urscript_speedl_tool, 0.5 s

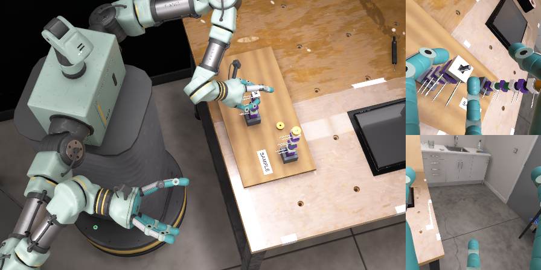R -88 1186 334, 98 7 -20, -21 35 -91, 142, tips 0 -82 147, 71 41 147, -71 41 147. L 143 1529 835, 78 59 22, 62 -78 -10, 62, tips 0 56 147, 37 -21 147, -17 -9 147. Camera 1749, -2 91 41, 100 2 0

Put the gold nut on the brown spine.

speedl(in_tool([0.000, 0.000, 0.000, 0.00, 0.00, 0.00]), a=5) # right
rq_move(0) # right
set_thumb([0.000, 0.000, 0.000]) # right
set_index([0.000, 0.000, 0.000]) # right
set_middle([0.000, 0.000, 0.000]) # right
speedl(in_tool([-0.045, 0.045, -0.031, 0.49, 0.11, -1.08]), a=5) # left
rq_move(166) # left
set_thumb([0.000, -0.014, -0.002]) # left
set_index([-0.015, 0.008, -0.004]) # left
set_middle([0.014, 0.007, -0.004]) # left
